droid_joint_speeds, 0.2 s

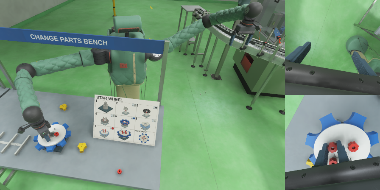R joints 93 71 -90 99 -89 92 80, 749 -535 112, 1 0 -100, -78 -63 0, 23. L joints 35 119 -10 98 119 -112 2, 418 737 515, 0 0 -100, 0 -100 0, 110. Torso joints 579. Base. Camera 1390 -73 970, -74 12 -66, 14 99 3

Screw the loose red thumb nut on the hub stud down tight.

[0.07, 0.01, -0.09, 0.01, 0.01, -0.06, 1.97, 1.00, 0.00, 0.00, 0.00, 0.00, 0.00, 0.00, 0.00, 0.00, 0.002, 0.000, 0.000, 0.00]
